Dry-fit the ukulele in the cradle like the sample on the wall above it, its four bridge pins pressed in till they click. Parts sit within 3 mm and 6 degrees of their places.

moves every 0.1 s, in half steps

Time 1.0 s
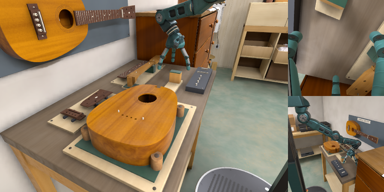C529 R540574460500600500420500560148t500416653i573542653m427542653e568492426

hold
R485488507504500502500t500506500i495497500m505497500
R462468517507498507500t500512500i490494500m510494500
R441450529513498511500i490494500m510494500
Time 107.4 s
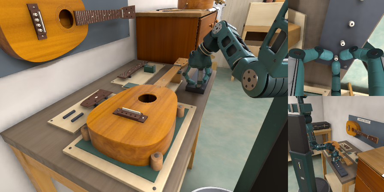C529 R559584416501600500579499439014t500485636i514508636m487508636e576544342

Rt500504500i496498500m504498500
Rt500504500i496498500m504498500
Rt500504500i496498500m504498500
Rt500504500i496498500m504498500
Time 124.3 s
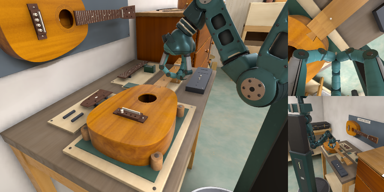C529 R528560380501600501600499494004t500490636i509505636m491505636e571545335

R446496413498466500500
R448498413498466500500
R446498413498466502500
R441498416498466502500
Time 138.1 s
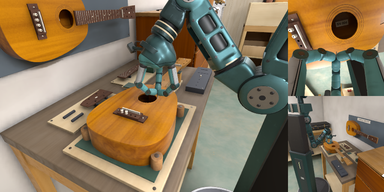C529 R508559350501600501592499538003t500490636i509505637m492505637e566545331

R423502441498472502500
R430506454498476500500
R447510467500486502500
R466512479500496502500
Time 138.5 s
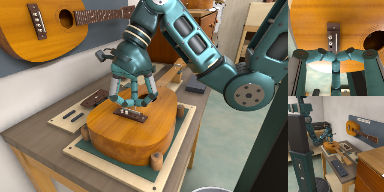C529 R494560339501600501584499554003t500490636i509505637m492505637e557543331

R485508491
hold
hold
R500504500495500506500
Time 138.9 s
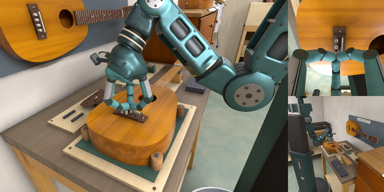C529 R492561338501600500584499554003t500490636i509505637m492505637e556543331

R502508500491502509500
R502510500493502507500
R500508500
R500510498
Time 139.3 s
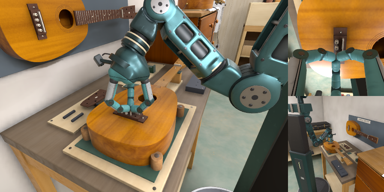C529 R492563338496600496585506553003t500490636i509505637m492505637e560544330

R500510500
R500510500
R500510500
Rt500503498i496498498
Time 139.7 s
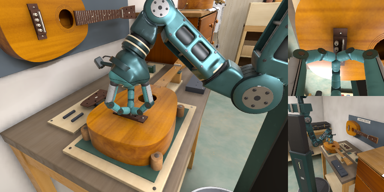C529 R492565338496600496585506553003t500490636i509505637m492505637e561544330

hold
hold
Rt500501499i498499499m503499498
Rt500500501i499500500m501500500
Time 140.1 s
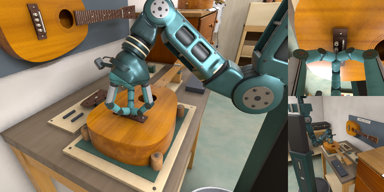C529 R492565338496600496585506553003t500490636i509505637m492505637e561544330

Rt500499500i501500500m499500500
Rt500498500i501501500m499501500
Rt500497500i502501500m498501500
R500502500t500497500i503502500m497502500
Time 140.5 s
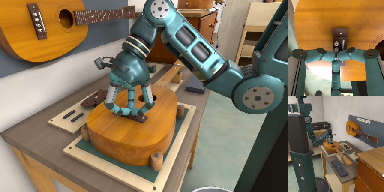C529 R492565338496600496585506553007t500488636i511506637m490506637e561544330

Rt500496500i504502499m494503499
Rm496502499
Ri502501500
hold
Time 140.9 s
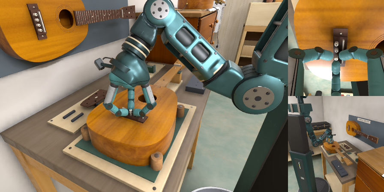C529 R492565338496600496585506553016t500484636i514508636m486508636e561544330

R500492500
R500480500
R500478500
hold
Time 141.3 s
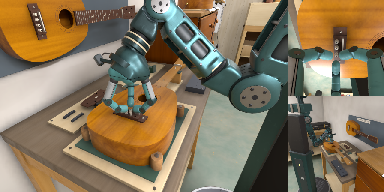C529 R492562338496600496585506553016t500484636i514508637m486508636e560544331

hold
hold
R498498500505498494500t500505501i496497500m504498500
R498498502507496491500
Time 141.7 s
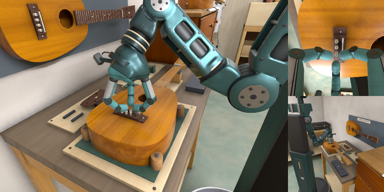C529 R492562338497600498584504554015t500485636i514508637m486508636e558543331

R498498502505498492500t500505500i495497500m504498500
Rt500505500i495497500m504497500
R500502500t500505500i495497500m504498500
Rt500505500i495497500m504498500
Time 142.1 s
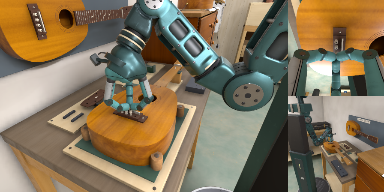C529 R491562338501600500584500554002t500492637i508505637m491505637e556543331

R500506500t500504500m504497500
R500510500t500502498i497498497m502499498
R502512500t500504497i495497496m504498497
R502516500t500506495i492495493m507496494
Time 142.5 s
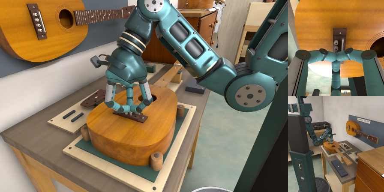C529 R492563338500600500584500554000t500492637i508504637m493504637e557543331

R502520500t500512492i485491488m514492489
R502522498t500517487i479488480m519489481
R502526498m519489482
R500526500
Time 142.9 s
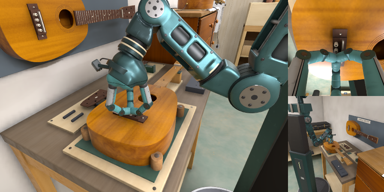C529 R492565338500600500584500554000t500494635i506504635m494504635e559543330

R502524500t500515489m519489483
R502522500
R502508500
R502494500
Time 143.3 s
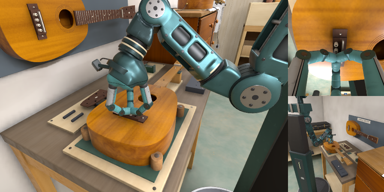C529 R492565338500600500584500554000t500494635i506503636m494504635e559543330

R500480500
R502470500
R502478498
hold
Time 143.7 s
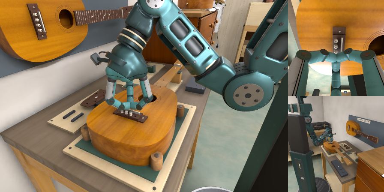C529 R492561338500600500584500554000t500494636i506503636m494504636e556543331

hold
hold
hold
R511500515500504500500t500513490i482490484m517490485
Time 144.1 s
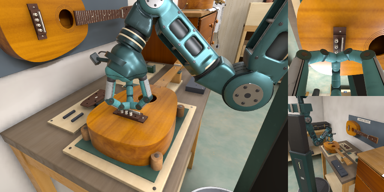C529 R492561338501600500584500554000t500494636i506503636m494504636e556543331

R523502530500508500500t500507493i489494489m510494489
R538502548500514500500t500495498i501501497m499501497
R548502565502522500500t500487501i510506500m490506500
R558502575502526500500t500487502i511507502m489506502
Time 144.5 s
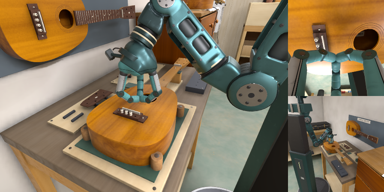C529 R499561348500600500589500545003t500490635i508505634m492505634e561544332

R563502582500528500500t500491502i509505502
R563500584500530500500
R563502584502530498500m499501500
R563502584502530498500
